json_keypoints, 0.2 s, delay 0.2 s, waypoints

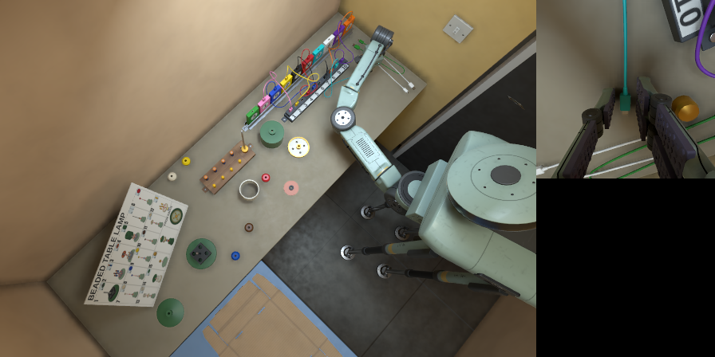R 570 -521 29, -2 -3 -100, 75 -66 0, 24. Base. Camera 563 445 1440, 10 -21 -97, -87 -49 1
{"arm": {"points": [572.4, -517.4, 148.6, 553.5, -506.3, 28.6, 586.5, -535.2, 28.7]}, "base": [0.0, 0.0, 0.000]}

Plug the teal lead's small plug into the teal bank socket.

{"arm": {"points": [572.2, -517.3, 137.6, 553.4, -506.3, 17.6, 586.5, -535.2, 17.8]}, "base": [-0.4, 0.8, 0.001]}
